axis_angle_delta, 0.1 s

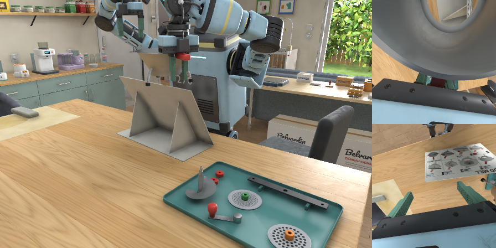R 333 -152 442, 0 0 -100, 0 100 0, 110. L 512 244 334, -1 0 -100, -87 50 1, 26. Base. Camera 1190 778 498, -75 -56 -35, -60 80 0

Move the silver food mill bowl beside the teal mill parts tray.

right position: 0.0 0.0 0.0
left position: -0.1 0.0 0.1; rotation: -0.86 0.51 0.00 0.7; gripper: 0.0
base: 0.6 2.0 -0.1
